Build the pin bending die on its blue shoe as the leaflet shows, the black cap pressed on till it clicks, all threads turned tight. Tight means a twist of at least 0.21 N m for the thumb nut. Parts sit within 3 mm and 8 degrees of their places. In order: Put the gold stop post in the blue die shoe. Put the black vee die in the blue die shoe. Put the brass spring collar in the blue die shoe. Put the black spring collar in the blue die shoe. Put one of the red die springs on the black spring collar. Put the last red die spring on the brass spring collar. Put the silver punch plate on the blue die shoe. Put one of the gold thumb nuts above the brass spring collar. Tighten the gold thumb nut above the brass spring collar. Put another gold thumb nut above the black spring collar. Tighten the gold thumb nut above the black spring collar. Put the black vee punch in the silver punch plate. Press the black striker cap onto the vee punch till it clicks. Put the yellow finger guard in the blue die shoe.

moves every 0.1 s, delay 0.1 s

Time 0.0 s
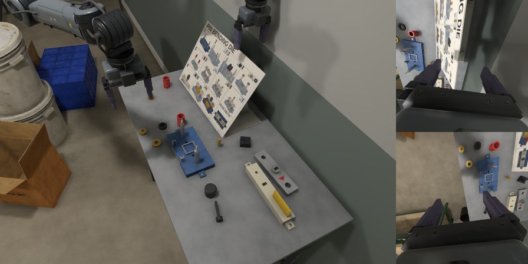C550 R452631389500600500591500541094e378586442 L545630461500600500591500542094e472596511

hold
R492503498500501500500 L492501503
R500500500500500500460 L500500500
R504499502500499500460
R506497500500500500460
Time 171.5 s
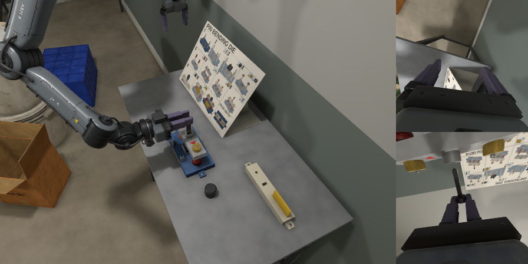C550 R493658399591506541459500591021e378605402 L473656541500600500585500553094e383611547

R505506500497501507500
R503505500498501505500
R501503500
R501503501
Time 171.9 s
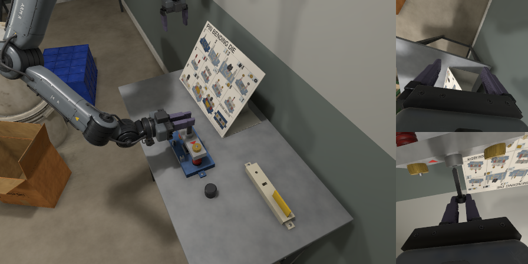C550 R494660399591513540460500592021e377605403 L473656541500600500585500553094e383611547

hold
R499501500502500496500
R496501498503500494500
R497501499502500495500
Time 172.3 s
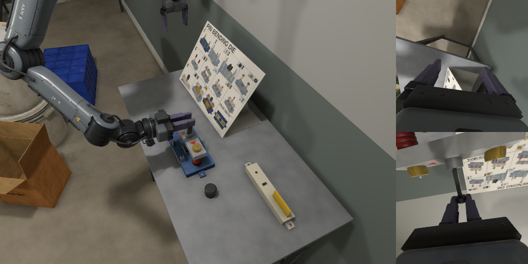C550 R494661399591511540460500592021e378605403 L473656541500600500585500553094e383611547

hold
hold
R500510500
R500520500
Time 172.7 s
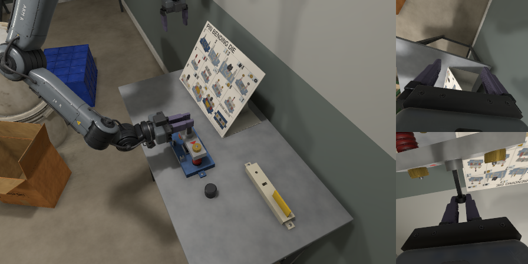C550 R493661399591506540460500592021e379606402 L473656541500600500585500553094e383611547

R500524500
R500523499
R500518499
R500513500
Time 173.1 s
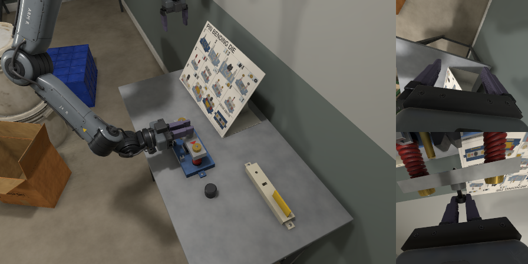C550 R493670399591506540460500592021e384608399 L473656541500600500585500553094e383611547

R500507500
hold
hold
R500500499500500501512
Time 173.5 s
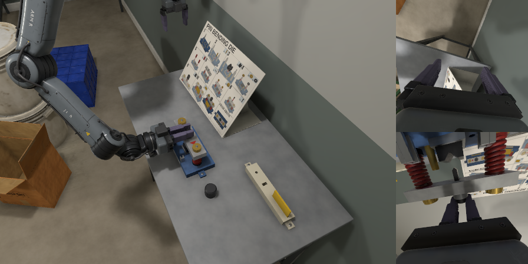C550 R493674399591506540460500592021e386609399 L473656541500600500585500553094e383611547

hold
R500500500500500500500
hold
hold
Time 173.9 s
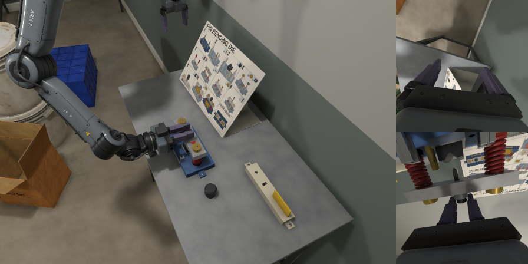C550 R493674399591506540460500592033e386609398 L473656541500600500585500553094e383611547

hold
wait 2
R500487500
R500475499
R501478497498503503500
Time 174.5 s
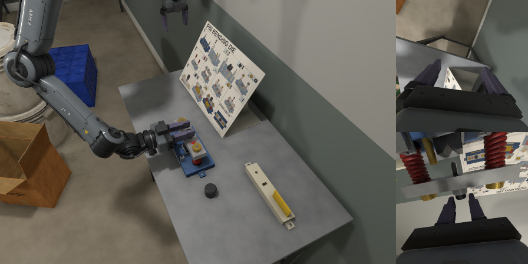C550 R493670399591506540460500592033e385608399 L473656541500600500585500553094e383611547

R503487495497508507500
R505492491497511510500
R507494485497513511500
R508496481497513512500
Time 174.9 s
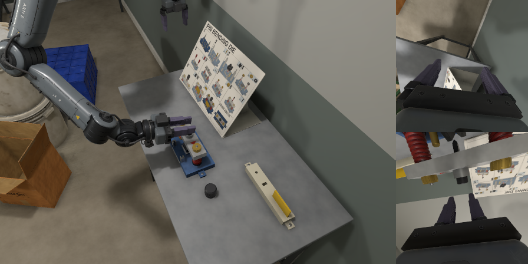C550 R495664396594519528471500596033e377606407 L472656542500600500585500553094e383611547

R508499481497513513500e497502523
R508502481498514513500e501504521
R508503482498514512531e503504517
R508503482499513513500e505505513
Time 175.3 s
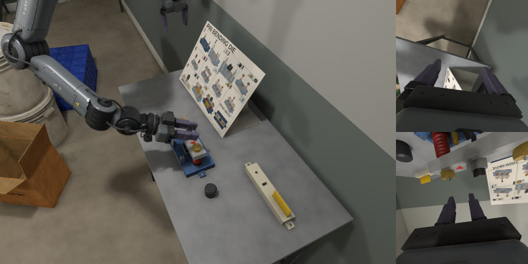C550 R499664387592538508492499600033e375607417 L473656541500600500585500553094e383611547

R507504481500513513500
R507505481500513513500
R507506482501513513500
R507507483502514513500
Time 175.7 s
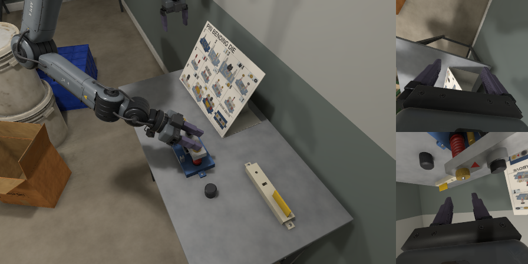C550 R502666379583555490512500599052e379609421 L472656541500600500585500553094e383611547

R506507483502514512500
R505508483503513512500
R505508483504513513500
R505508484504514513500
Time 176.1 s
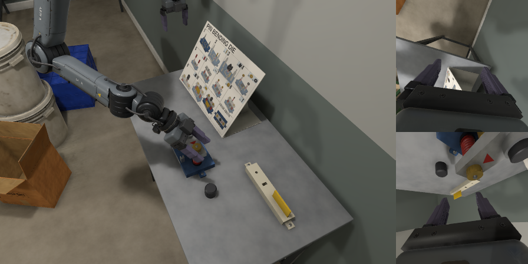C550 R504670371568570478532499595064e387614422 L472656541500600500585500553094e383611547

R505509485505513512500
R505510486506513512500
R505510485506513512500
R505511487506513511500
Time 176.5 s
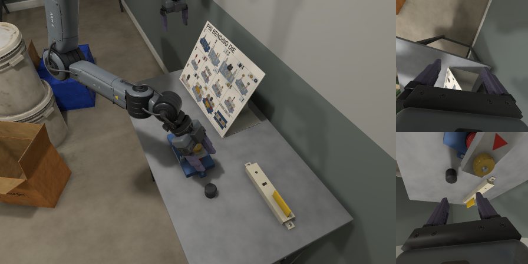C550 R506674364548583472551499586064e398619420 L472656541500600500585500553094e383611547

R504512488507514510500
R503512488508514510500
R503512489508513510500
R503513490509513510500
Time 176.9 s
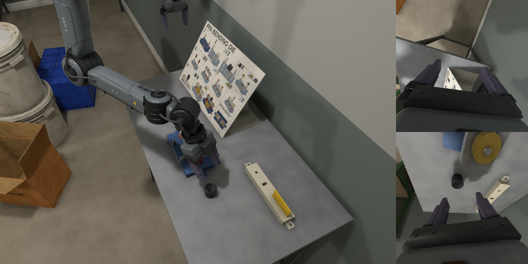C550 R508679359529592475567499574064e412622417 L473656541500600500585500553094e383611547

R502515491510513509500
R503515493510513508500
R501516495510513508500
R501516497510513508500
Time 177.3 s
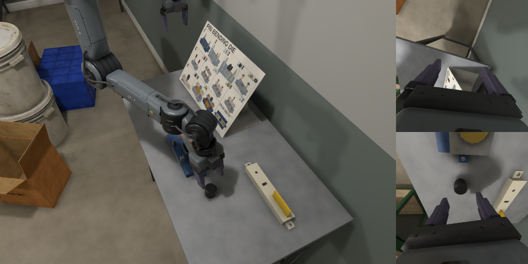C550 R509686356512598485581499559064e426623415 L473656541500600500585500553094e383611547

R500516498510513507500
R500514499509511506500
R500510501507508504500
R500505500
